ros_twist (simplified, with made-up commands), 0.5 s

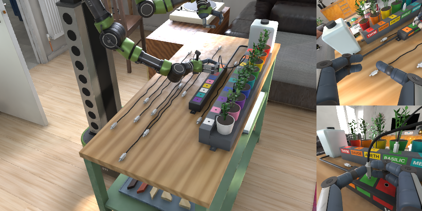R 644 76 869, 87 50 -5, 50 -87 4, 7, tips 0 -13 130, 12 12 130, -12 12 130. L 536 365 947, 81 -24 -54, -47 -81 -35, 27, tips 0 23 129, 12 -21 131, -12 -22 130. Base. Camera 1028 -1203 1627, -41 68 -61, 88 47 -6

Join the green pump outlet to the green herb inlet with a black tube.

right_twist: {linear: {x: -0.002, y: 0.000, z: -0.009}, angular: {x: 0.00, y: 0.00, z: 0.00}}
right_gripper: {position: 0.000}
right_thumb: {thumb_x: 0.000, thumb_y: 0.000, thumb_z: 0.000}
right_index: {index_x: 0.000, index_y: 0.000, index_z: 0.000}
right_middle: {middle_x: 0.000, middle_y: 0.000, middle_z: 0.000}
left_twist: {linear: {x: -0.001, y: 0.000, z: -0.001}, angular: {x: 0.00, y: 0.00, z: 0.00}}
left_gripper: {position: 0.027}
left_thumb: {thumb_x: 0.000, thumb_y: 0.000, thumb_z: 0.000}
left_index: {index_x: 0.000, index_y: 0.000, index_z: 0.000}
left_middle: {middle_x: 0.000, middle_y: 0.000, middle_z: 0.000}
cmd_vel: {linear: {x: 0.000, y: 0.000}, angular: {z: 0.000}}
